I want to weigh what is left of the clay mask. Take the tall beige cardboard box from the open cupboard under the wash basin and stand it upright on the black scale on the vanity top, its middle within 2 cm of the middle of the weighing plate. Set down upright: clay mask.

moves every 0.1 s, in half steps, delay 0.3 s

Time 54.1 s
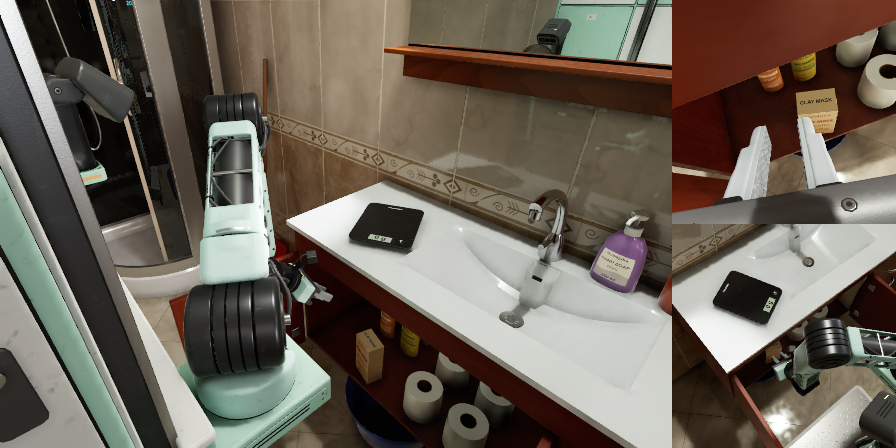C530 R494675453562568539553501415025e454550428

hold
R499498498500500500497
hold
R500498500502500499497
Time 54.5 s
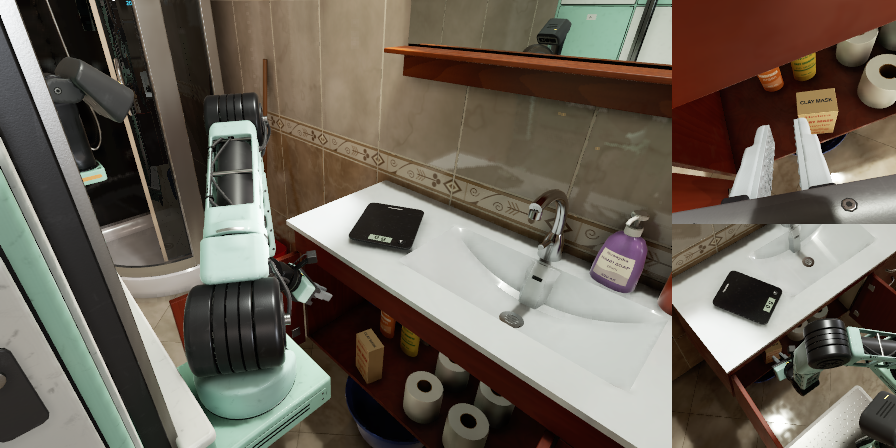C530 R494675453562568539553500415019e454549428

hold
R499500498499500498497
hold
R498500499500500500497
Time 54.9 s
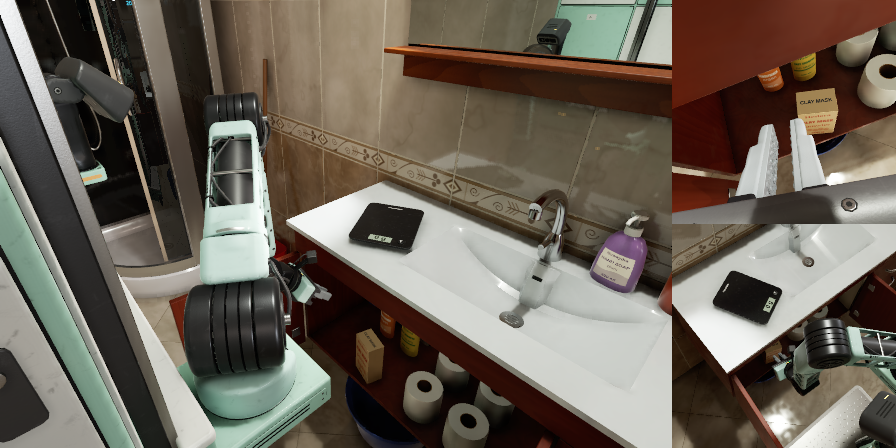C530 R494675453562568540553501415013e454549428

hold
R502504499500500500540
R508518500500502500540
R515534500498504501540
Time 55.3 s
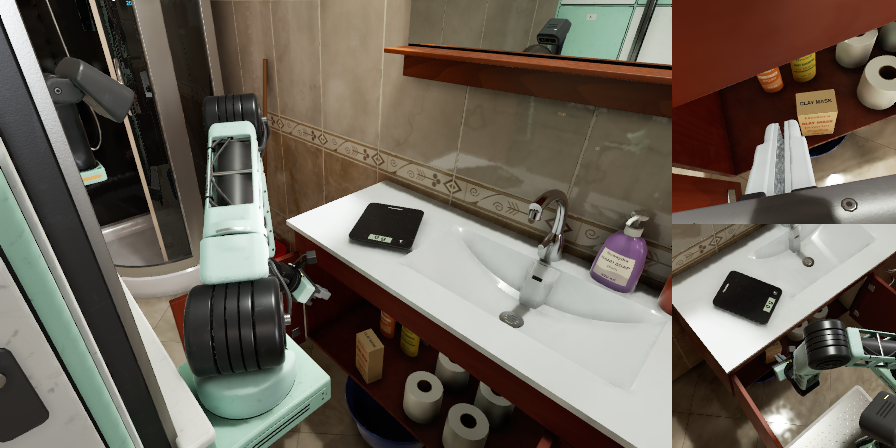C530 R494675453562567539553500415004e454550428

R521552500498504501540
R527570498500504500540
R530584497500506500540
R534592496500506500540
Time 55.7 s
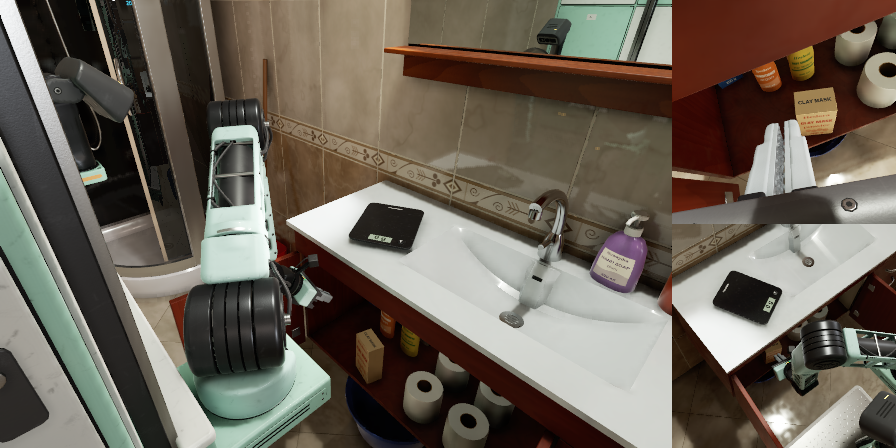C530 R495679453563568538552500415004e455553430

R536596495501506502540
R536594495501506502514
R534588494500504500500
R529580493500504500500
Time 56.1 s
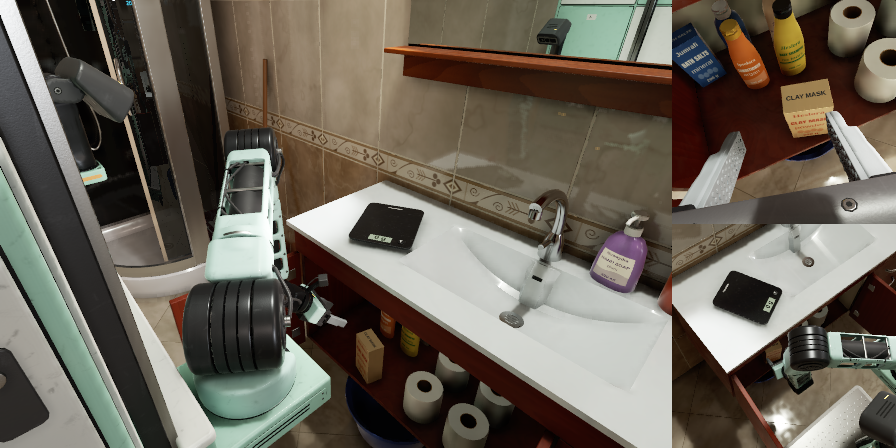C530 R502696452564568535549500413084e459571437

R523566493
R519550494500502500500
R513534496
R508520498
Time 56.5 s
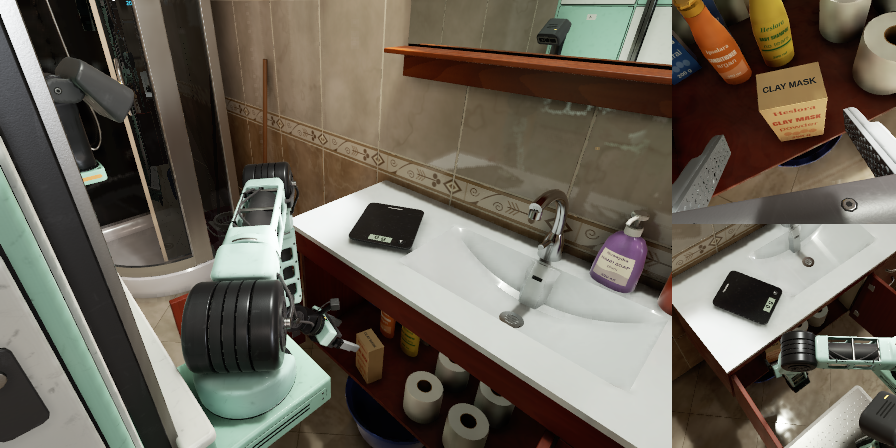C530 R509715451565568533545500411098e465590440

R504510499
hold
hold
hold
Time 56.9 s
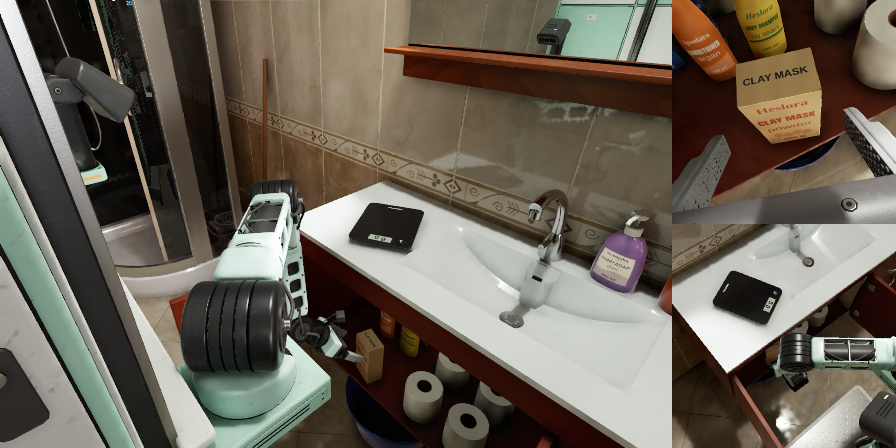C530 R512723451566568532544500410098e467598441

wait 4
R510506505
R525518513500502500500
R541530519
R548538521
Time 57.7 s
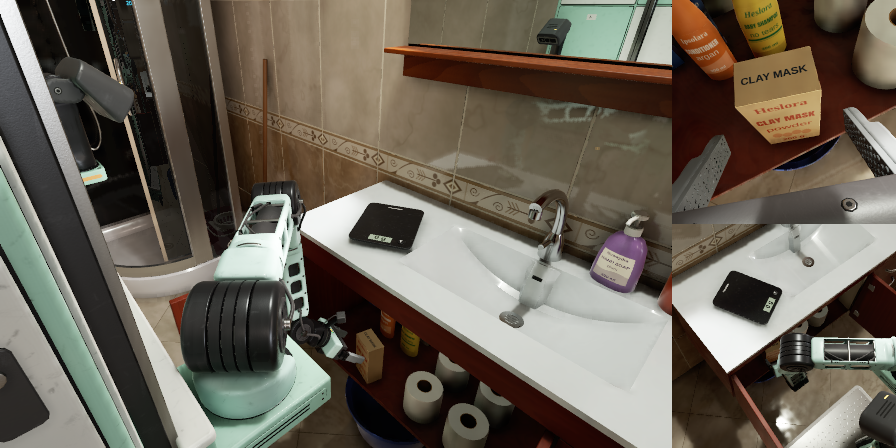C530 R512723451566568532544500410098e468599441

R549536523502500499500
R544532520
R534526517
R527522515
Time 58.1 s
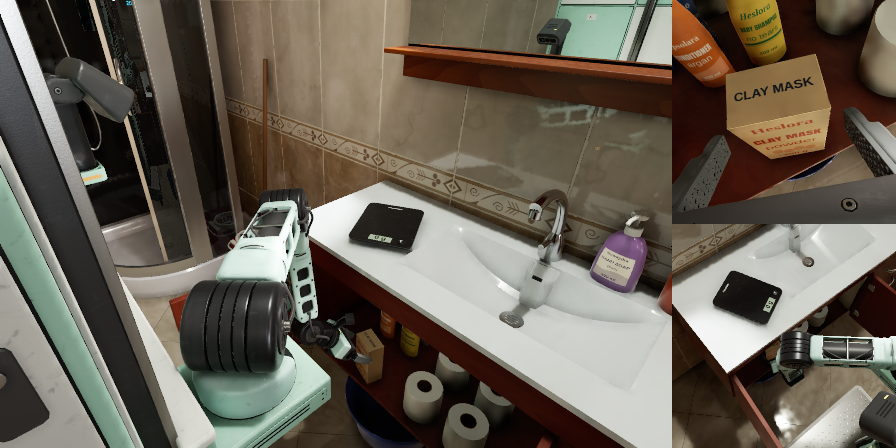C530 R518728454566568532544500410098e472604440

R519514509
R514508506
R507504502
hold
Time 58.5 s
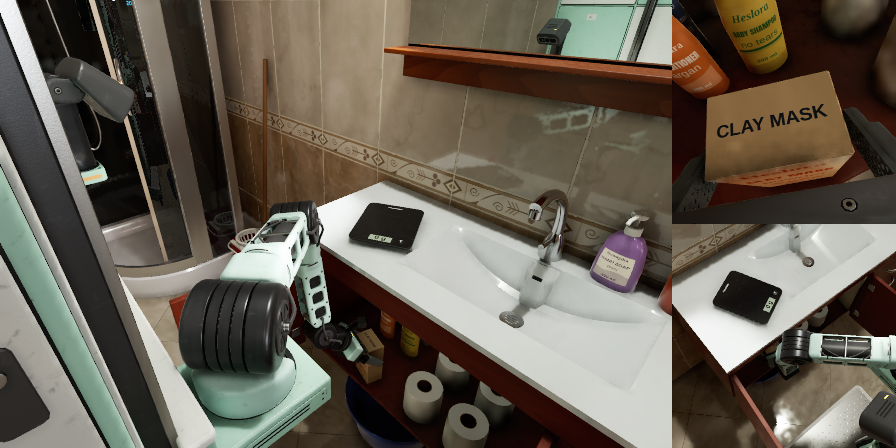C530 R528735458566568532543500410098e477611439

hold
R498498501499500498497
hold
hold
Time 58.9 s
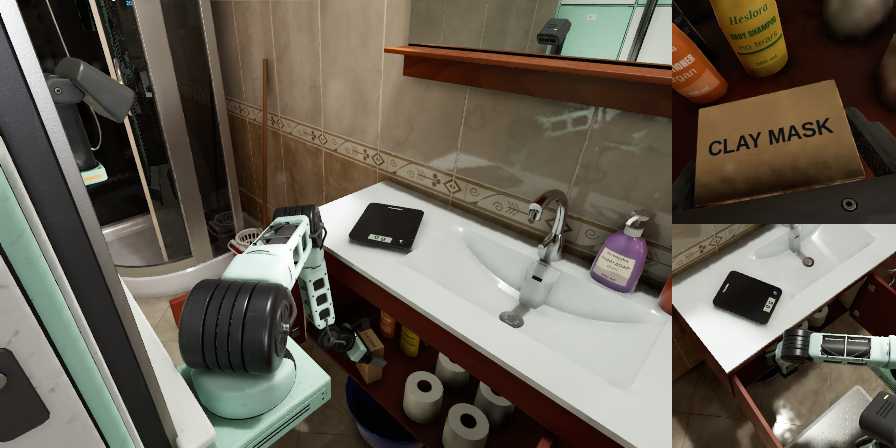C530 R530737459566568532544500410098e479612438

hold
R499498498502500499497
hold
R499498498500500500497
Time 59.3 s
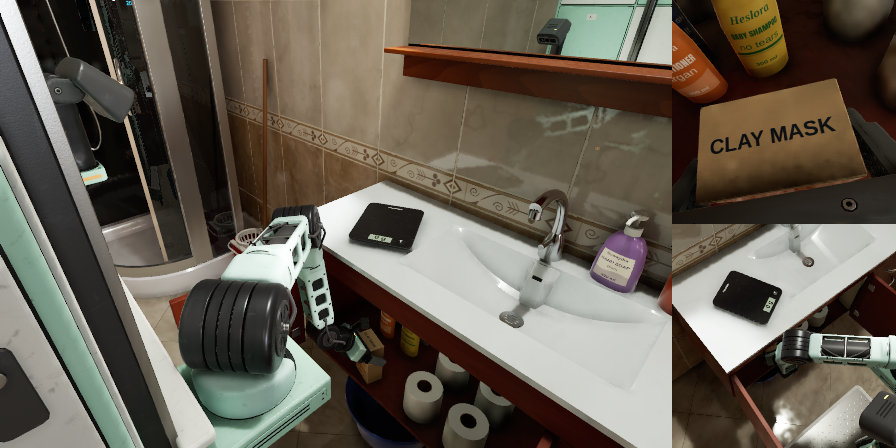C530 R530737459567567532544500410095e478613438

R500498500
R500498500500500500497
hold
R500498500500500500497
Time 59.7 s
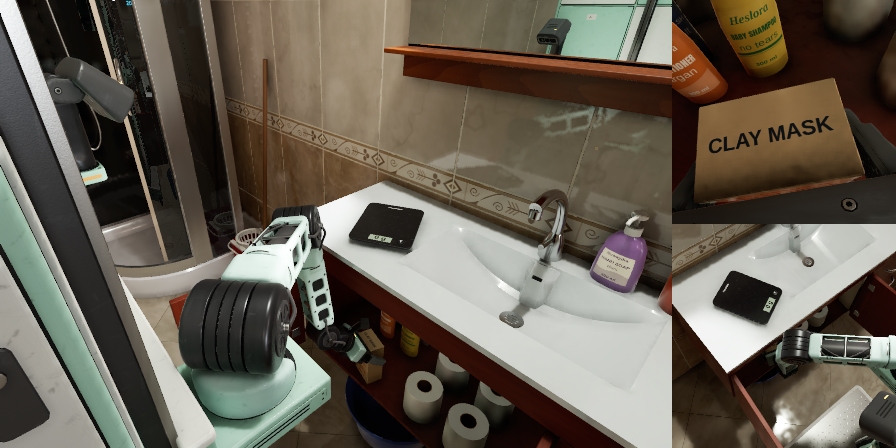C530 R530737459567567532544500410089e478613438

hold
R500498500500500500497
hold
R498498499500500500497
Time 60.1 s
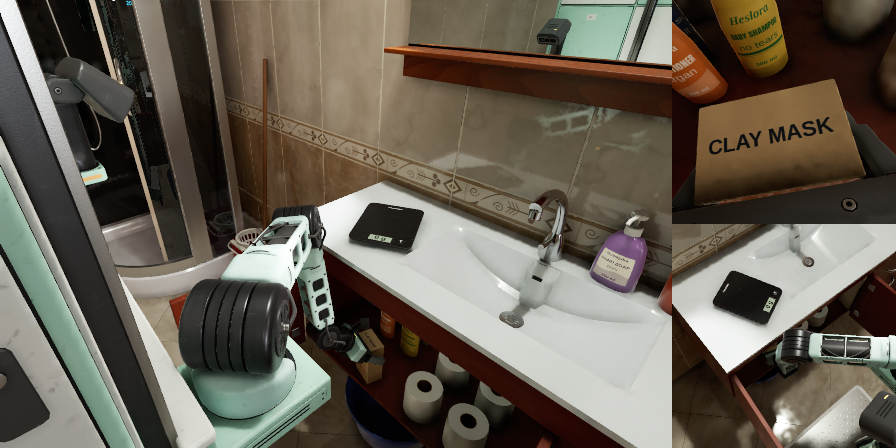C530 R530737459567567532544500410083e478613438

hold
R498498499500500500497
hold
R500498500500500500497
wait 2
R500494500
R500488500
R500482500
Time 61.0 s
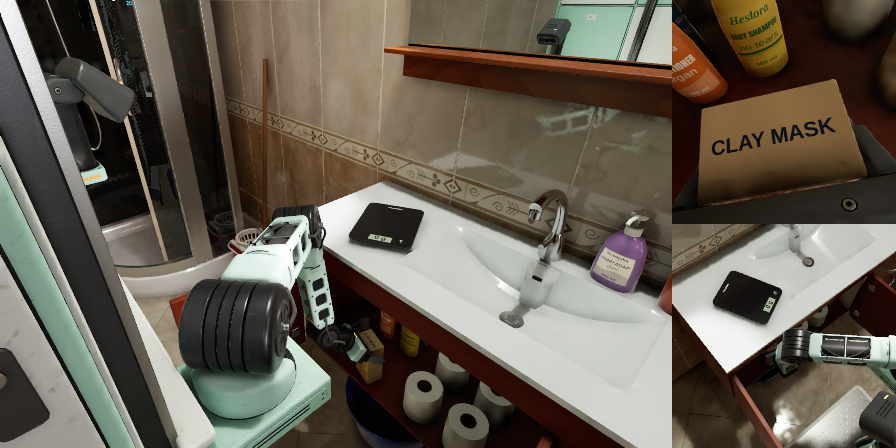C530 R530737459566567532544500410079e478613438

R499480498
R498486499
R498492501e494496502
Re490500501
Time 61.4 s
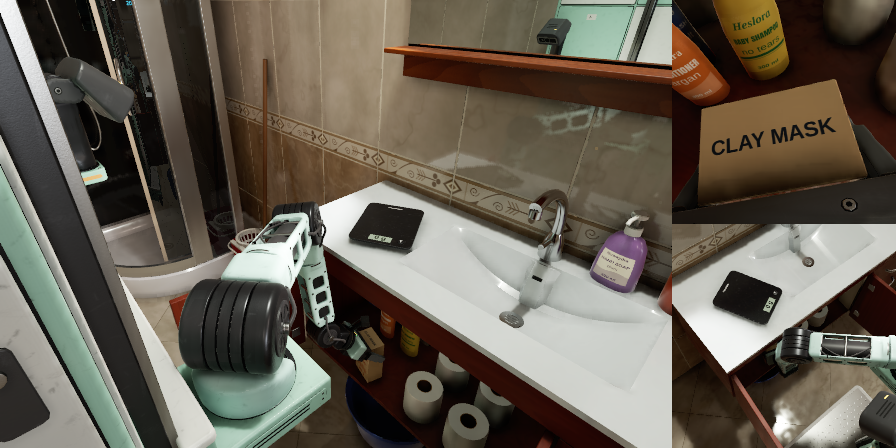C530 R530735459566568532544500410079e478611439

hold
hold
R499484498
R495468497
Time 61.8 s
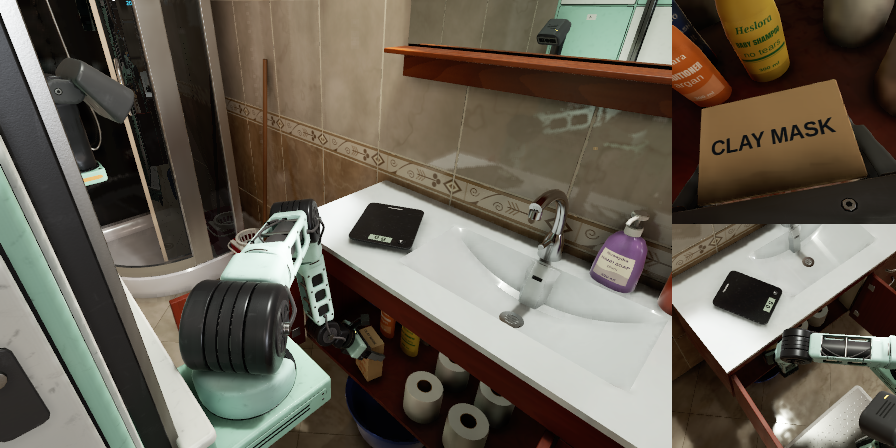C530 R530734459566568532544500410079e477610439

R479452498502502499500
R459442496
R439428494500504500500
R430416490
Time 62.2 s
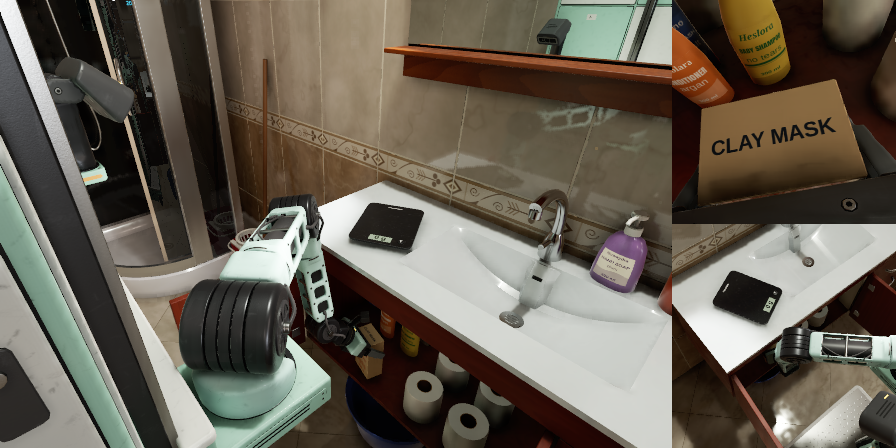C530 R529730459566567532544500410079e477607440

R424412490
R423412486500502500500
R426410485
R429404486
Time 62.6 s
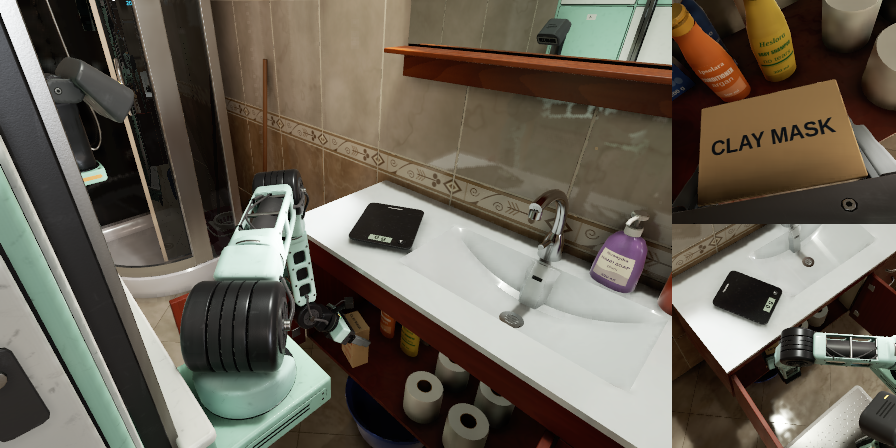C530 R516714458567567531542500409079e469592441

R436400488
R443398490
R452394494
R461390495500500500500
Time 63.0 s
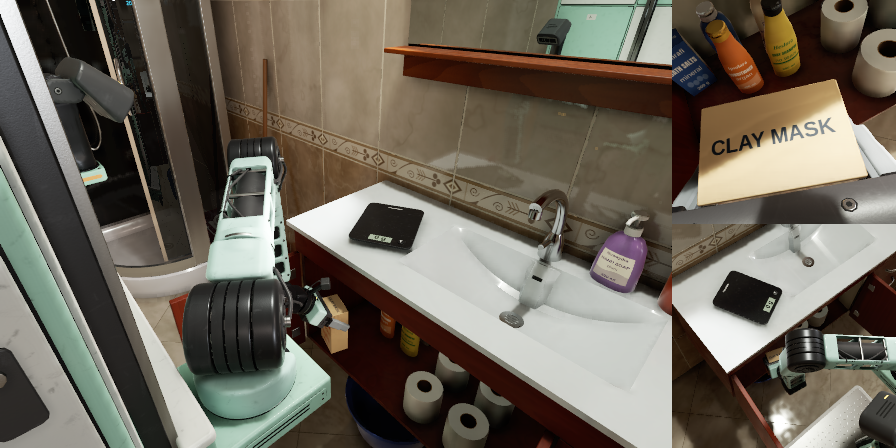C530 R501696455567568531541500409079e459573438

R465386496500498500500
R472388496500496500500
R476386497500496500500
R482386495500496500500
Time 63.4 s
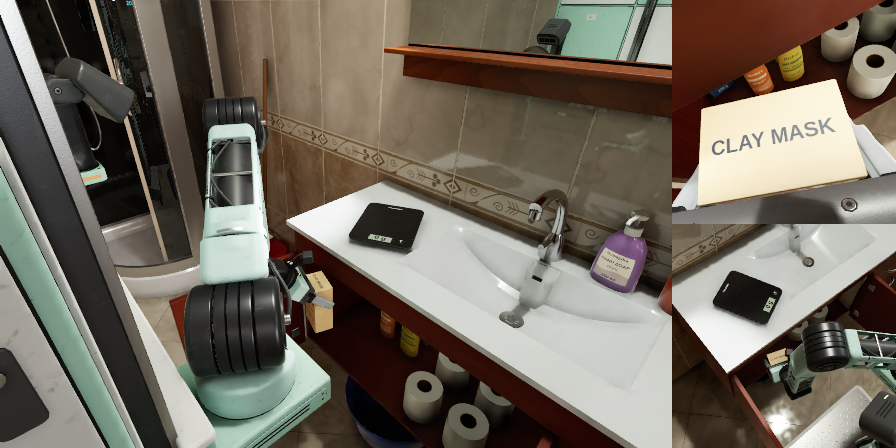C530 R492673453567568531541500409079e453551429

R486382494500494500500e508406412
R490384495500494500500e513412406
R496384499500494500500
R506382505500494500500
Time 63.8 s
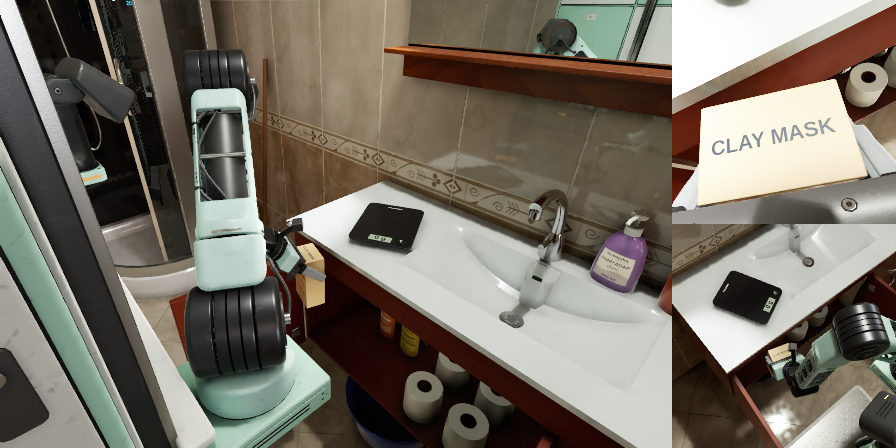C530 R487650452565568533545500410079e454530413

R518384511500494500500
R531394520500494500500
R550410535
R569426548
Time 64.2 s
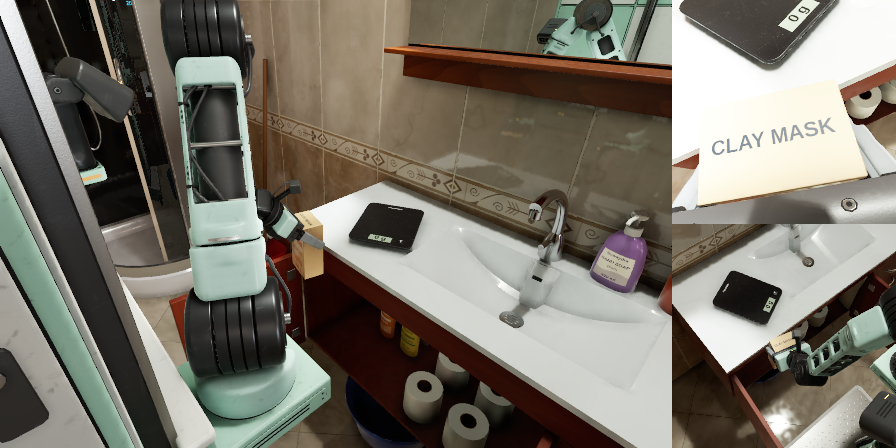C530 R487625453563569536549500413079e459512393

R583452558501502498500
R590472562
R596488567501504498500
R596496567501504498500
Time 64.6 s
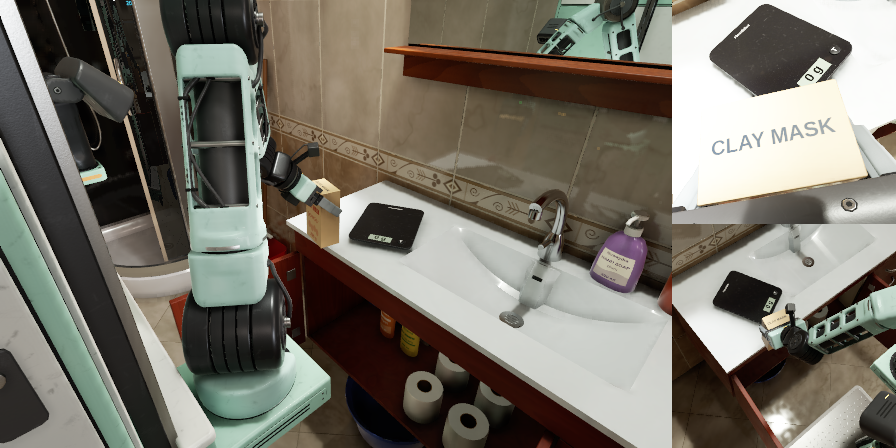C530 R499608461563569537550500414079e466506381

R593504564501504498500e524532558
R592508562
R587510557500502500500
R580512549500502500500
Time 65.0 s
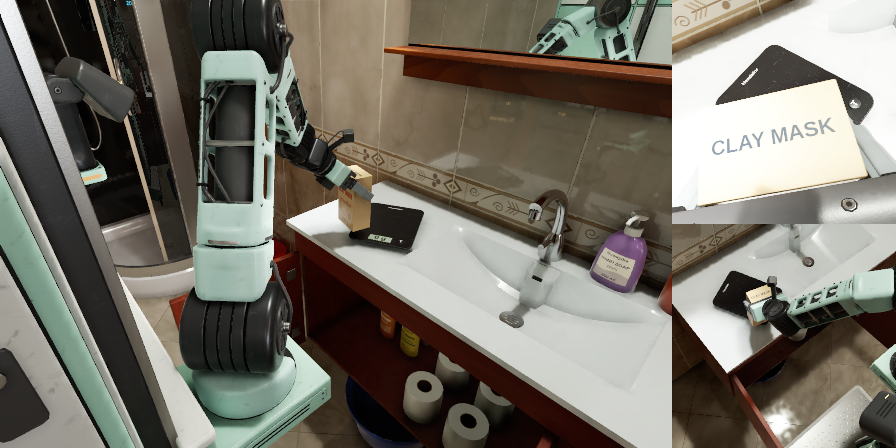C530 R519606475565568535548500412079e472509389

R565512541502502499500
R551510530
R534506521
R521504514
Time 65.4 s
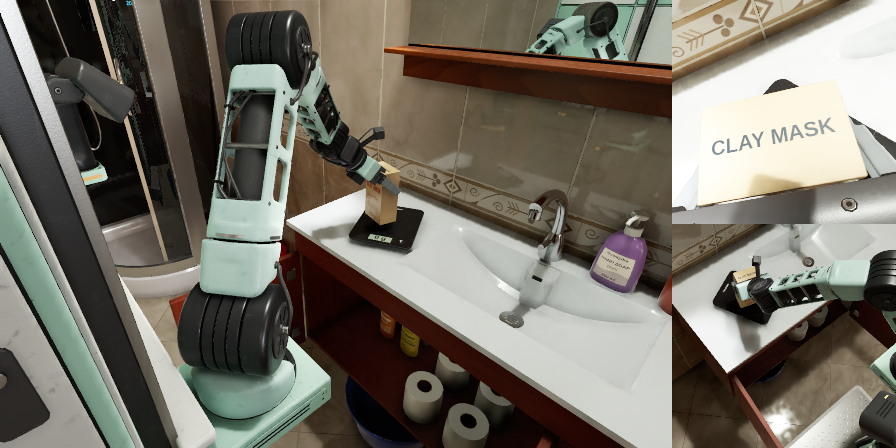C530 R537609486565568534546500411079e479517400

R508502506
hold
R498496499
hold
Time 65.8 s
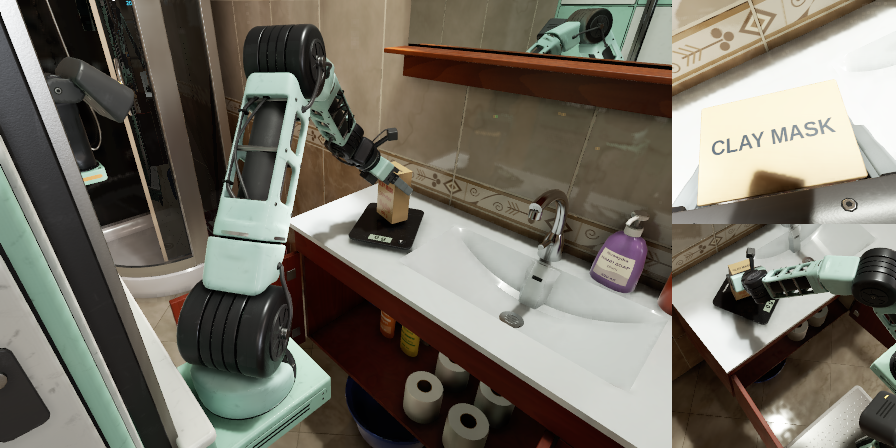C530 R544611490565567534546500411079e483521404

hold
R498498499
R498502499
R498508499
R498508499
R498508499
R499508498
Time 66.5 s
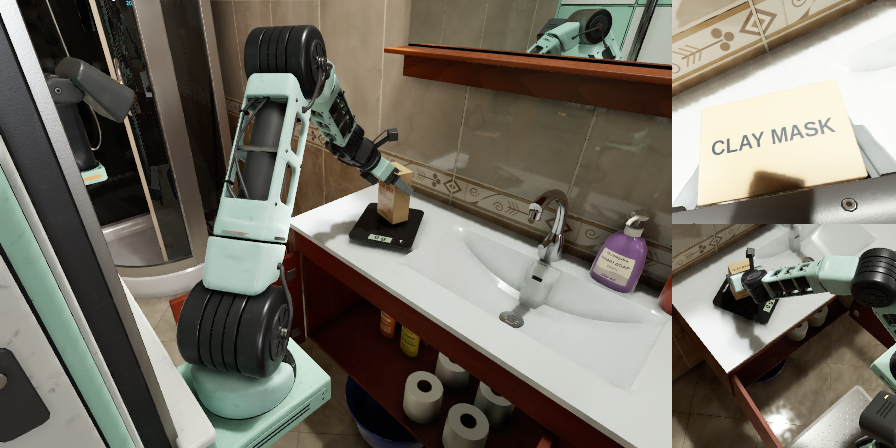C530 R544611491566567534546501411079e483521405

R499508498
R498508499
R498496499
hold
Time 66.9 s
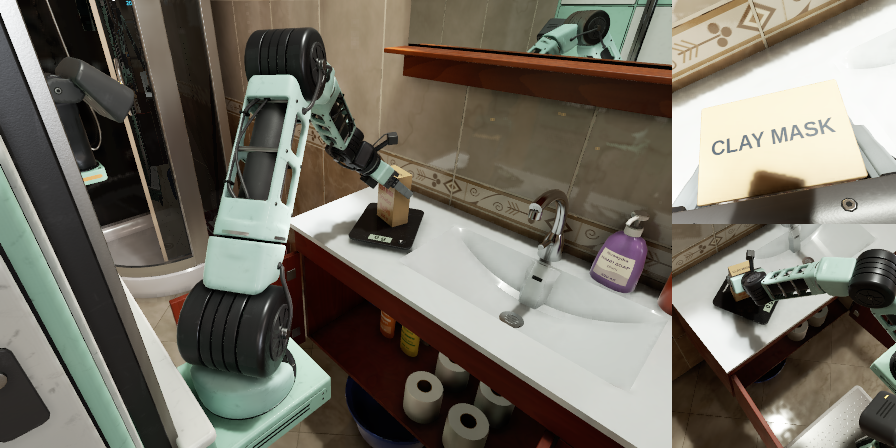C530 R544614491566567534546501411079e483522406

hold
hold
hold
hold
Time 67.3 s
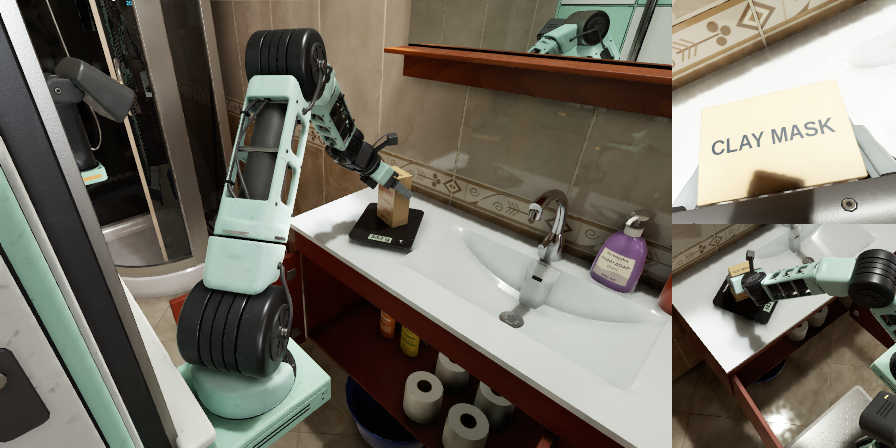C530 R544614490566567534546500411079e483522406

R498498499500500500527
hold
hold
hold
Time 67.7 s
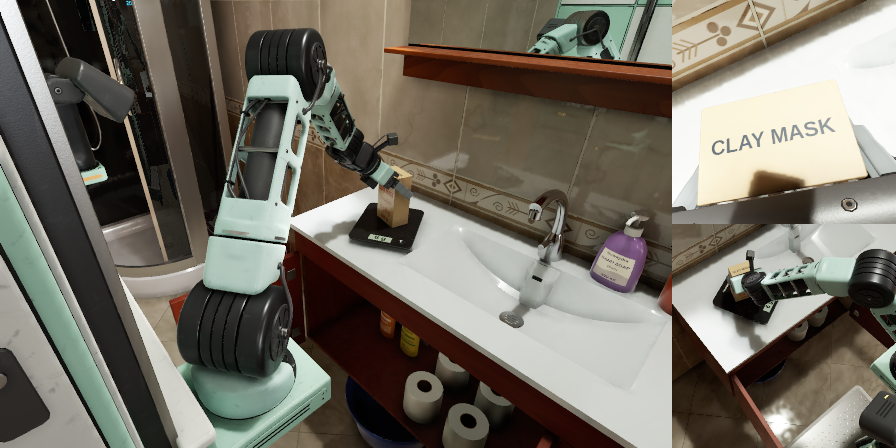C530 R544614491566567534546501411079e483522406

R497496497
R488488493
R478476488
R463462480
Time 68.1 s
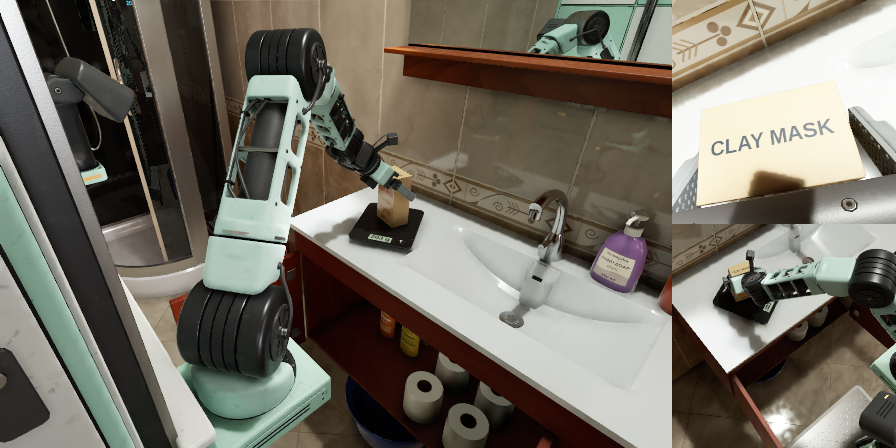C530 R544614491566567534546500411106e483522406

R450448474
R438438469
R436434467
R438438469
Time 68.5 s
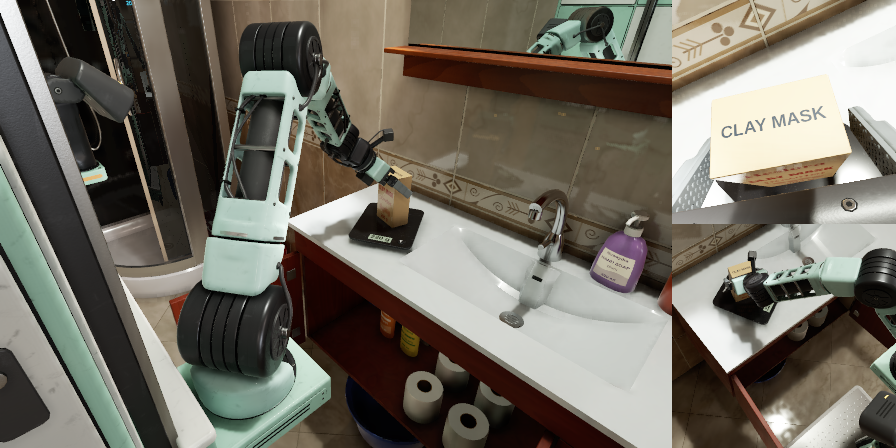C530 R540610488566567534546500411106e482519402

R448444472
R460458479
R473472485
R485486492
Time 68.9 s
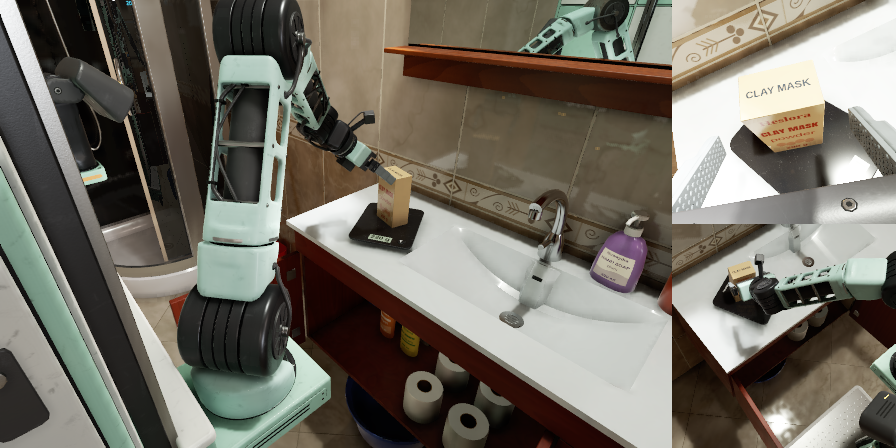C530 R529598483566567535546501411106e477511391

hold
hold
hold
hold
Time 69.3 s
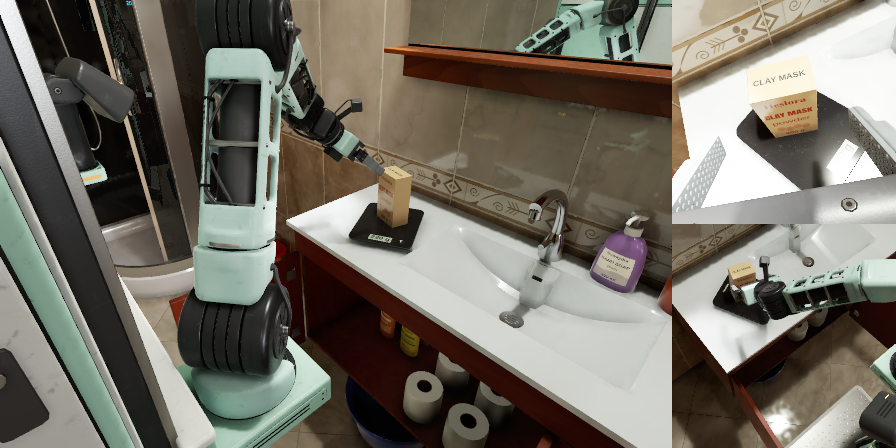C530 R521590479565567534546500411106e475508385

hold
hold
hold
hold
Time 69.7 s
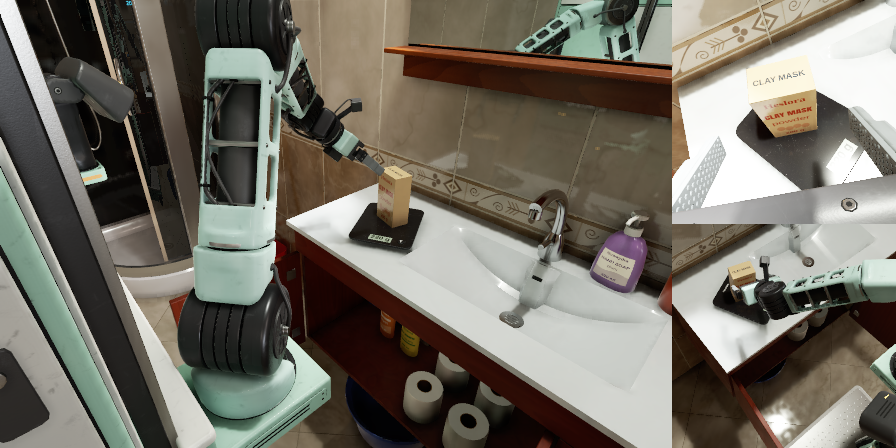C530 R521590479565567534546500411106e475508385

hold
hold
hold
hold
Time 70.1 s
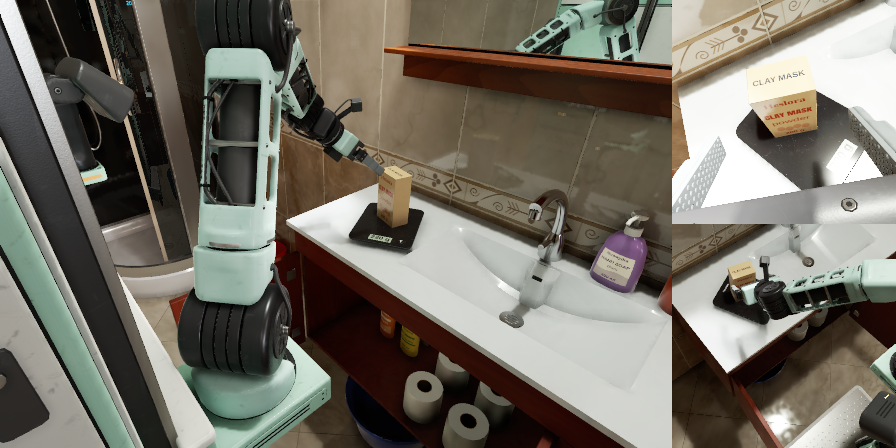C530 R521590479566567534546500411106e475508385

done
